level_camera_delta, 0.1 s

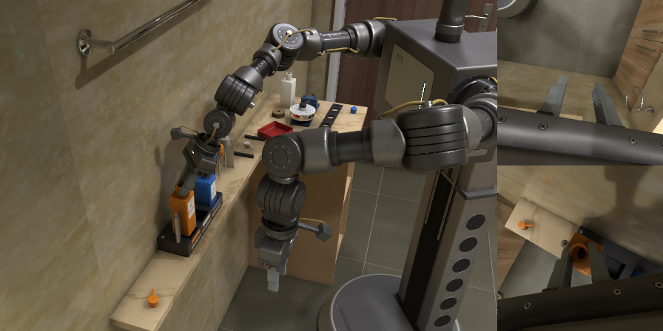R -174 750 1031, -50 85 -19, -36 0 93, 23. L 59 732 699, 0 100 0, -37 0 -93, 38. Base. Camera 1743, 0 55 84, 100 0 0

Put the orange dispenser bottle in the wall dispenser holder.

R500515500500500500490 L500500500 B500500500
